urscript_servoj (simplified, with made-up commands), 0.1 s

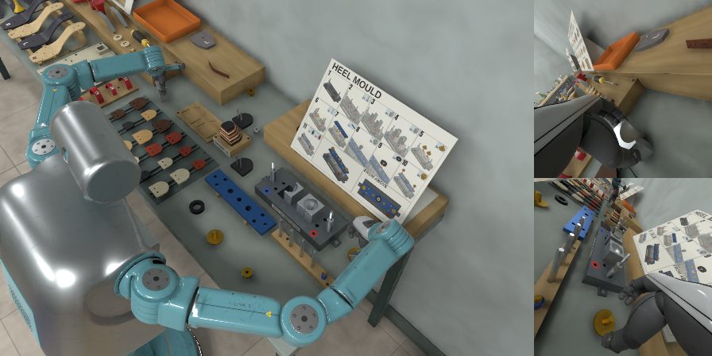R joints 90 54 -65 62 107 -76 -57, 622 -377 64, -1 0 -100, 50 86 -1, 63, tips 15 8 125, 24 85 125, 6 86 125. L joints 104 64 -92 82 53 -86 90, 592 536 53, 0 0 -100, -34 -94 0, 44, tips 15 -17 124, 24 -76 125, 6 -76 125. Torso joints 173. Base. Camera 2 -719 1176, 41 48 -78, 75 -66 -1
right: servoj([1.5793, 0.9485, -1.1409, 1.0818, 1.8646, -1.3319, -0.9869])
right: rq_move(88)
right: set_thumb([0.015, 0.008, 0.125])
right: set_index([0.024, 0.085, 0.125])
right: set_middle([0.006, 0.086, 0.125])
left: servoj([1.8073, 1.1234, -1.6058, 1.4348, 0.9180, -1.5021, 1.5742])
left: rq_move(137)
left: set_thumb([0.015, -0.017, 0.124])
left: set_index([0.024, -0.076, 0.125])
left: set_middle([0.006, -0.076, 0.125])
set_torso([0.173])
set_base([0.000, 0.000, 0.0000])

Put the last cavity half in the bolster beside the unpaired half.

left: servoj([1.8100, 1.1238, -1.6042, 1.4355, 0.9181, -1.5053, 1.5722])
left: rq_move(177)
left: set_thumb([0.017, -0.043, 0.118])
left: set_index([0.023, -0.061, 0.123])
left: set_middle([0.006, -0.063, 0.122])
